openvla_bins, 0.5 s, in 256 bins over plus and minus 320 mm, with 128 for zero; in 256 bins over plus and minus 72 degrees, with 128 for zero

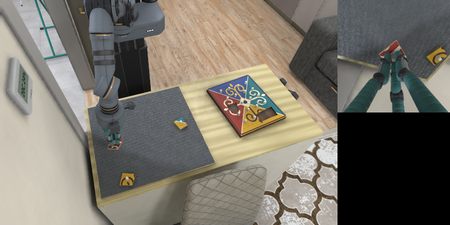R -223 117 950, -9 67 74, 99 16 -2, 11. Base. Camera 921, 0 -59 -81

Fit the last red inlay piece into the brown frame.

183 109 141 127 120 118 0 128 128 128
